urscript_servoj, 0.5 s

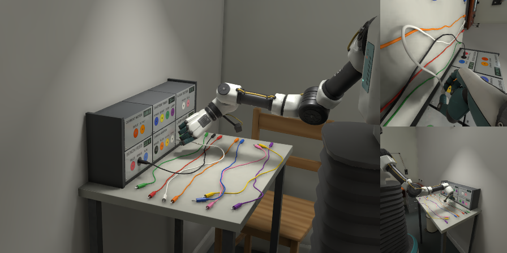R joints 23 35 70 69 -55 -120, 587 -454 49, 73 -28 -63, 23 96 -16, 1, tips 17 35 106, 19 57 108, 7 45 64, -10 43 57, -22 42 52. Torso joints 439. Base. Camera 296 1158 621, 15 -94 -30, -99 -17 2
servoj([0.3969, 0.6126, 1.2199, 1.2027, -0.9661, -2.0891])
rq_move(251)
set_thumb([0.017, 0.035, 0.106])
set_index([0.019, 0.057, 0.108])
set_middle([0.007, 0.045, 0.064])
set_ring([-0.010, 0.043, 0.057])
set_little([-0.022, 0.042, 0.052])
set_torso([0.439])
set_base([0.000, 0.000, 0.0000])

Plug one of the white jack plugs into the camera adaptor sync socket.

servoj([0.4609, 0.5984, 1.1179, 1.2522, -0.9575, -2.2167])
rq_move(255)
set_thumb([0.018, 0.039, 0.104])
set_index([0.019, 0.053, 0.106])
set_little([-0.021, 0.041, 0.052])
set_base([0.000, 0.000, -0.0002])
